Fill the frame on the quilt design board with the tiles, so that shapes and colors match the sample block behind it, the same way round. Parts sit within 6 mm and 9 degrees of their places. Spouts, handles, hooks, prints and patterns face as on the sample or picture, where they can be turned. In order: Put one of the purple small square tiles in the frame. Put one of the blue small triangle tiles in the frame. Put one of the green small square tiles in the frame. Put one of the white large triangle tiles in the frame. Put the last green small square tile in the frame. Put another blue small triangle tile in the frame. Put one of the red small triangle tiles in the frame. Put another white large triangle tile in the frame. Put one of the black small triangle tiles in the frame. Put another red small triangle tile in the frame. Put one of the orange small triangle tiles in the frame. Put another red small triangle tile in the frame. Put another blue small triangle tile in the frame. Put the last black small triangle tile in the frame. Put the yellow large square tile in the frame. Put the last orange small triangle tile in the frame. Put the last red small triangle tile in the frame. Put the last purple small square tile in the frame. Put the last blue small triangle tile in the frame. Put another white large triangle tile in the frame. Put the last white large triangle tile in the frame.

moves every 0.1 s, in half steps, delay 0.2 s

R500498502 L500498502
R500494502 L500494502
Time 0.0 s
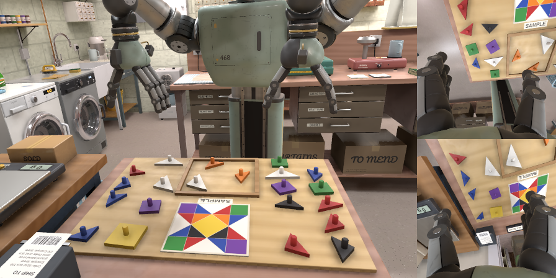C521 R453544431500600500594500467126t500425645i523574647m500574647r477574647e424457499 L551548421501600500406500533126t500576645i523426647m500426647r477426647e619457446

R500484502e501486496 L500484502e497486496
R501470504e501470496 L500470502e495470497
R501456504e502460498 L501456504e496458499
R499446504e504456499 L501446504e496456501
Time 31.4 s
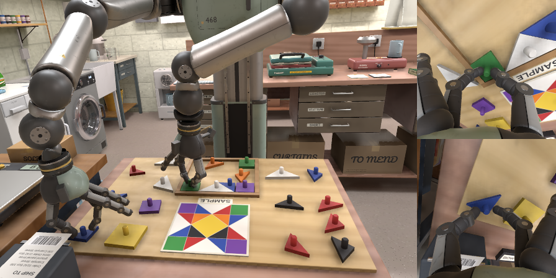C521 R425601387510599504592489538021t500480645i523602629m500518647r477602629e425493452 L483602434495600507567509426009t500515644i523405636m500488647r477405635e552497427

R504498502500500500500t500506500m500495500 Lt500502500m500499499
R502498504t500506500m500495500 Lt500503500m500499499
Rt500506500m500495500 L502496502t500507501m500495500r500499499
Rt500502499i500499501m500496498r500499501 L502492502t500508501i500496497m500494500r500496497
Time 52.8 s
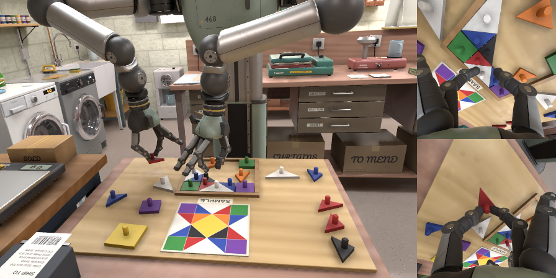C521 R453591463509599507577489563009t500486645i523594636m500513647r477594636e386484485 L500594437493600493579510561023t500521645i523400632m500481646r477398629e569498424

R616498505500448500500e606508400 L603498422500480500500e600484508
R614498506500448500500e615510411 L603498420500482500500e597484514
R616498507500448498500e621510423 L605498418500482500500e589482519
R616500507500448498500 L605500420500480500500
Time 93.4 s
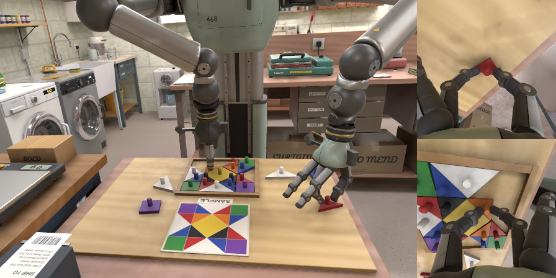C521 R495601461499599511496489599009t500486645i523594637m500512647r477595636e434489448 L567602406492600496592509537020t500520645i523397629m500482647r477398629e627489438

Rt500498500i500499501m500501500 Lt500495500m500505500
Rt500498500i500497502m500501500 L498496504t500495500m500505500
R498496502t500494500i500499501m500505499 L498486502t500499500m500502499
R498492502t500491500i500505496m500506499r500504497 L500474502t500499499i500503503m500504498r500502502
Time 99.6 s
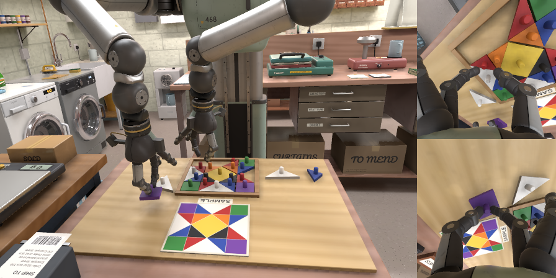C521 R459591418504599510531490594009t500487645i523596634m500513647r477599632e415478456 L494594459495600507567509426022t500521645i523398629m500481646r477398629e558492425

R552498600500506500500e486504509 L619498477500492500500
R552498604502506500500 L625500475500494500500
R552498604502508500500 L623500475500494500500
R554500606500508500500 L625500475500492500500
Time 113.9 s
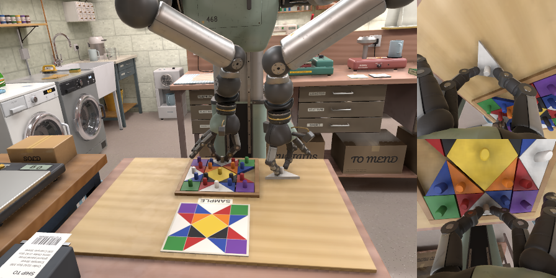C521 R505601471489599501401489508009t500486645i523595635m500512647r477595635e459489443 L549602446510599507426512434023t500521645i523400631m500481646r477398629e598486424

Rt500499500m500501500 L500498502m500504500
Rt500499500m500501500 Lt500495500m500504500
Rt500498500m500501500 Lt500495500m500504500
Rt500498500m500502500 L498496502t500495500m500504500
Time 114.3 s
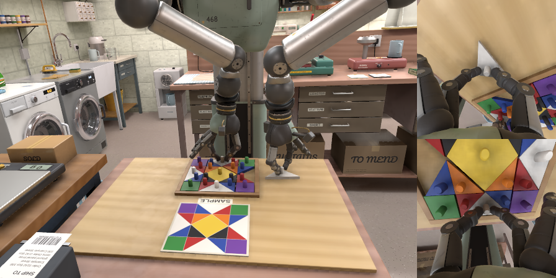C521 R505601471489599501401489508011t500485645i523595635m500514647r477595635e459489443 L549602446509599507425511434014t500517645i523400632m500485646r477398629e599486425

R498496502t500494500m500505500 L498488502t500495500m500504500
R500492502t500492500i500504497m500505500r500504497 L498476502500500498500t500499499m500503499
R500486502t500495500i500505496r500506496 L498462502500498498500t500499499i500499499r500502502
R498478502t500498500i500505495r500506495 L496456504500494500500i500500499r500503502
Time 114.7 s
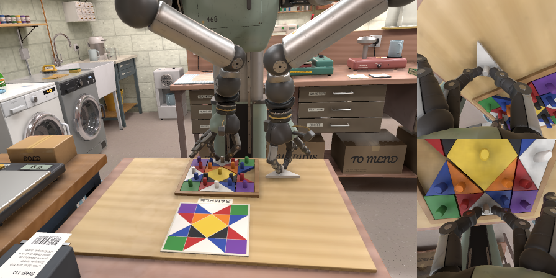C521 R505600471489599501401489508019t500481645i523596635m500517647r477596634e458488443 L549599446509599507426512434009t500513645i523400632m500486647r477398629e599485425

R498470502i500504497 L488464502498480500500i500501500r500503503
R494464500i500503497r500501499 L478478503500464500500r500503502
R478466497r500504496 L464490503500442500500r500504503e482504497
R458468490r500504496 L454496504500422500500e480514497
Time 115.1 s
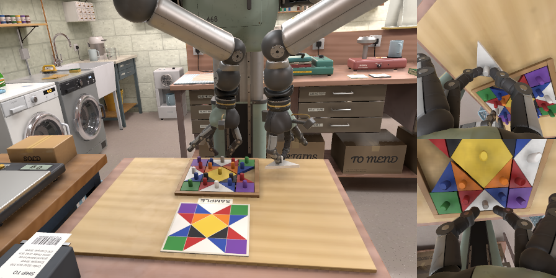C521 R504594471489599501401489508023t500479645i523602630m500519647r477599633e457484443 L546592446508599508436511424010t500514645i523405636m500487646r477401632e599481425

R433468483r500504496 L446498504500410500500e482520497
R413466477 L446500506502406500500e484526499
R401462476 L446500506500406500500e486526499
R399462476 L448500506500408500500e486526499
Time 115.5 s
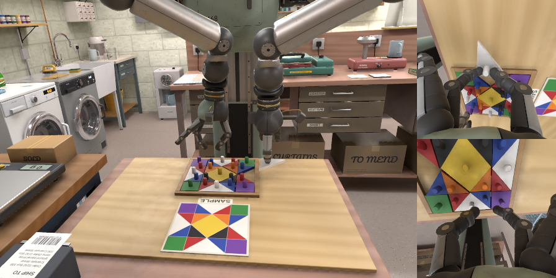C521 R494588468490599501401489508023t500479645i523602629m500519647r477599632e448478444 L537592446503599510485511402010t500514645i523406636m500487646r477404634e596483424

R401462474 L454502506500418500500e486526499
R403462474 L462504505500430500500e484520499
R413466477 L474504503500454502500
R427472481 L486504503500476502500
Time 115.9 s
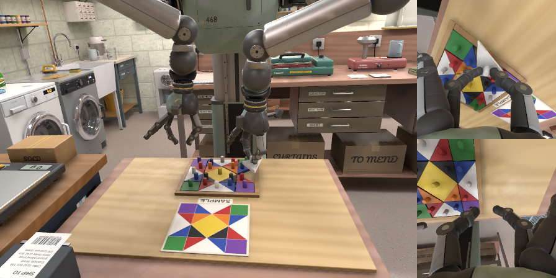C521 R470579461490599501401490508023t500479645i523602629m500519647r477599632e418465455 L525593447496600509552510415010t500514645i523406636m500487646r477404634e592490424

R451482488 L498502502500490500500
R476490493e473502521
R492496498
hold
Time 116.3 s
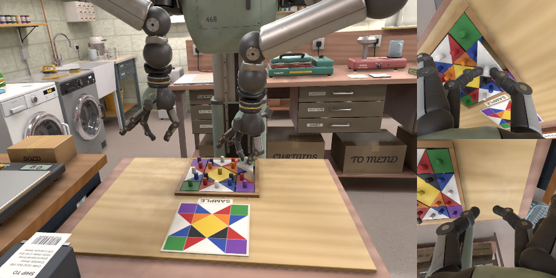C521 R458575458490600501401490508023t500479645i523602629m500519647r477599632e406462464 L523594447495600509561510422010t500514645i523406636m500487646r477404634e591491424

hold
R502498502
L500498502
hold
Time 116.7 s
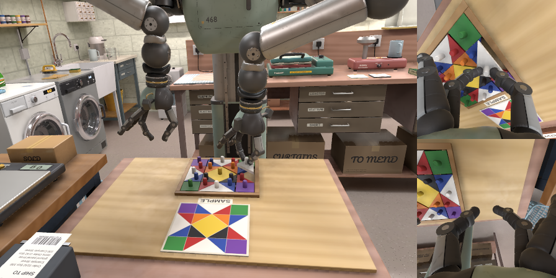C521 R458575458490599501401490508023t500479645i523602629m500519647r477599632e406462464 L524594447495599509561510422010t500514645i523406636m500487646r477404634e591491424

R502498502
R504498502 L502500502
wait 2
L502498502
hold
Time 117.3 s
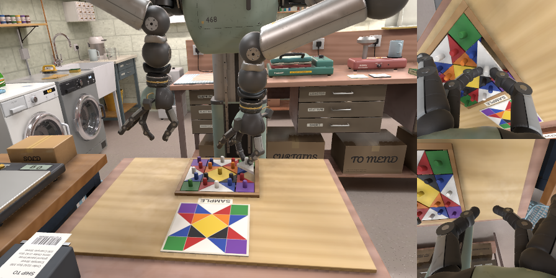C521 R458575458490599501401490508023t500479645i523602629m500519647r477599632e406462464 L524594447495599509561510422010t500514645i523406636m500487646r477404634e591491424

L502504502
L502514502
L504522502
L502524500
L500522500
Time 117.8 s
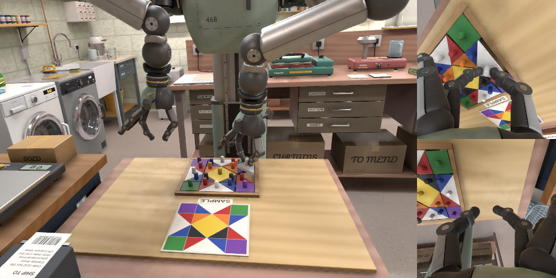C521 R458575458490599501401490508023t500479645i523602629m500519647r477599632e406462464 L524596448495599509561510422010t500514645i523406636m500487646r477404634e591493424

L500516502
L502514502
L502514502
L500510502
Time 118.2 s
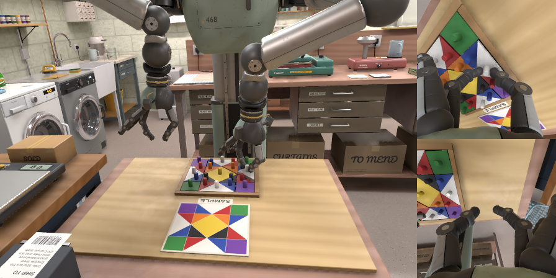C521 R458575458490599501401490508023t500479645i523602629m500519647r477599632e406462464 L524600447495599509561510422010t500514645i523406636m500487646r477404634e591496424

hold
hold
R500492502t500499500m500501500 L500500502498500502500i500497497m500502499r500501501
R500484502t500496500m500505500 Lt500499500i500499499m500501500r500501500
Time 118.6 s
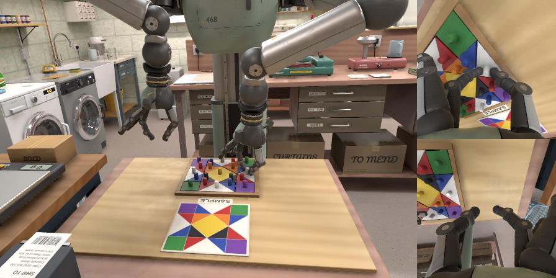C521 R458575458490599501401490508023t500479645i523602629m500519647r477599632e406462464 L524602447495600509561510421009t500514645i523406636m500487646r477404634e591497425

R502474502t500492500m500508500 Lt500501500i500499500m500499500r500499500
R502468502t500490500m500511500 Lr500499499
R500470500t500488500m500512500 Lt500502500m500499500
R500480502t500488500m500512500 Lt500502500i500499500m500499500
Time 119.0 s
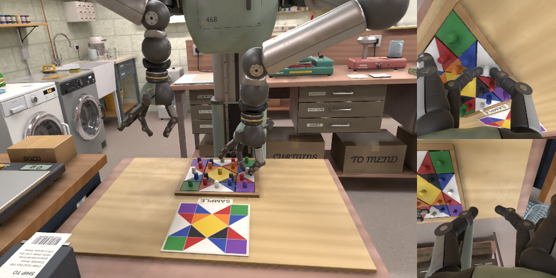C521 R459571458490599501401490508033t500474645i523602629m500524647r477599632e406460465 L524602447494600508561510421010t500514645i523407637m500486647r477403634e591497425

R500488502 L500498502t500504500i500499500m500497500r500501500
Rt500494500 L500494502t500506500m500496500r500501500
L502486502502500498500t500507500r500501500
R502500502 L502478500t500504500i500496497r500492493
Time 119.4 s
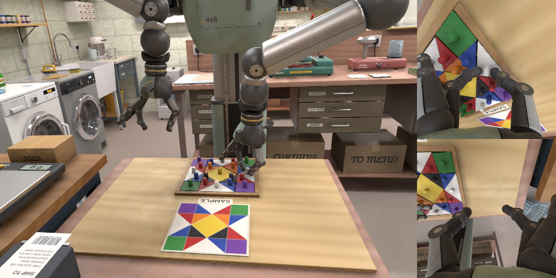C521 R458567458490599501401490508057t500462645i523602629m500537647r477599632e405457467 L524602447494600508561510421016t500517644i523406636m500484647r477410639e591497425

L502468500500500500500i500494495r500489491
L506462500i500493494m500499500r500487490
L520458491r500492493
L537456481e542462504
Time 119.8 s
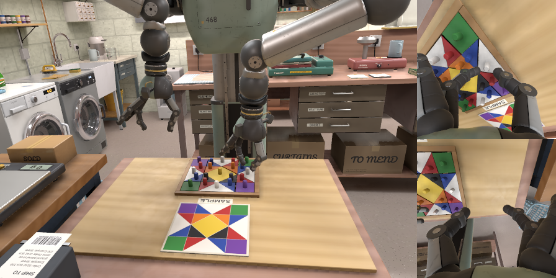C521 R458568458490599501401490508059t500461645i523602629m500538647r477599632e405457466 L525596447495600508561510422022t500521645i523402633m500482647r477406636e592493424

L563448466e569452513
L580440455i500496496r500495496e587444523
L580442455r500495496
L571448463r500496497
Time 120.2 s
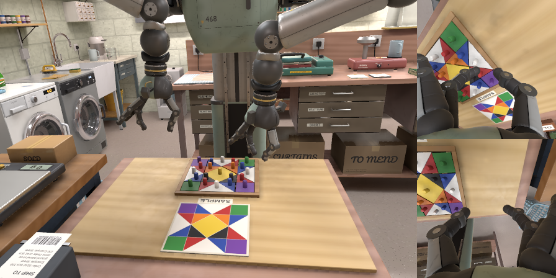C521 R458568458490599501401490508059t500461645i523602629m500538647r477599632e405457466 L536585440495600508561510422022t500521645i523401633m500481647r477404635e606483427

L545464476r500496496
L524480487r500497497
Lr500497497
hold
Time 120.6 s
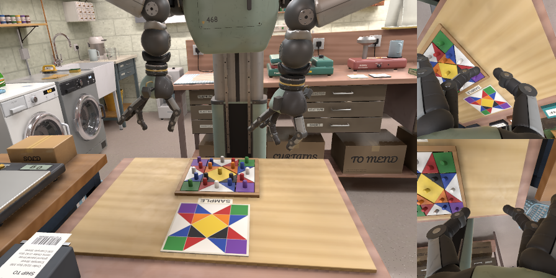C521 R459567458490599501401490508059t500461645i523602629m500538647r477599632e405457467 L547577434494599509561511422022t500521645i523402633m500481647r477400631e618477432

hold
hold
L502492502t500502500m500498500
L500484502t500505500m500494500
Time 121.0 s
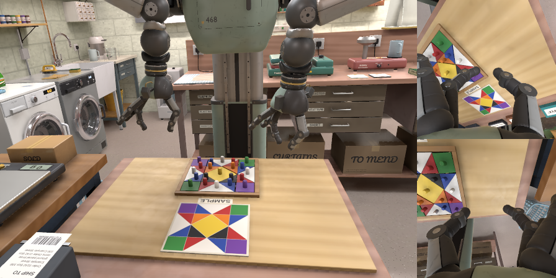C521 R458568458490599501401490508059t500461645i523602629m500538647r477599632e405457466 L547577434495599509561510422022t500521645i523402633m500481647r477398629e618477432

L500474502t500509500m500491500
L500468502t500511500m500489500
L500470502t500512500m500488500
L500478502t500512500m500489500
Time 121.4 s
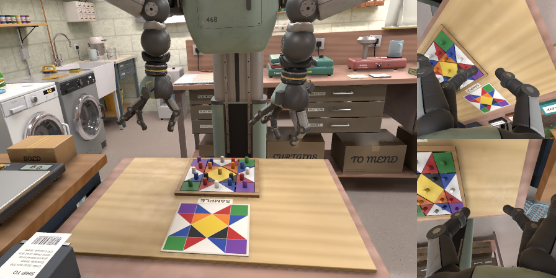C521 R458568458490599501401490508059t500461645i523602629m500538647r477599632e405457466 L547572434494599509561510422037t500528645i523402633m500473647r477398629e619475433

L500488502
hold
hold
hold
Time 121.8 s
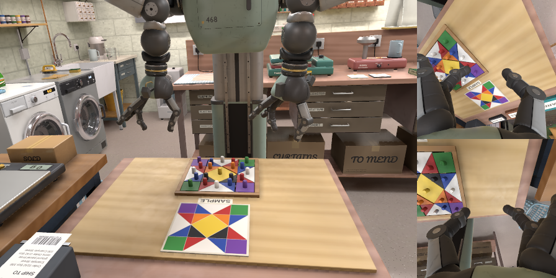C521 R458568458490599501401490508059t500461645i523602629m500538647r477599632e405457466 L547569434495599509562510422057t500538645i523402633m500463647r477398629e620473433

hold
hold
hold
hold
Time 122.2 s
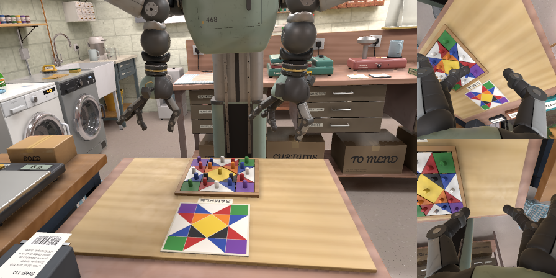C521 R458568458490599501401490508059t500461645i523602629m500538647r477599632e405457466 L547569434495599509562510422059t500540645i523402633m500463647r477398629e620473433

hold
hold
hold
hold
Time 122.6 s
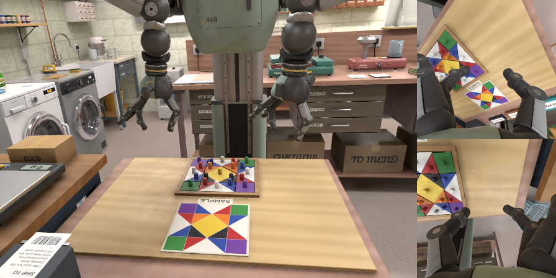C521 R458568458490599501401490508059t500461645i523602629m500538647r477599632e405457466 L547569434495599509562510422059t500540645i523402633m500463647r477398629e620473433

done
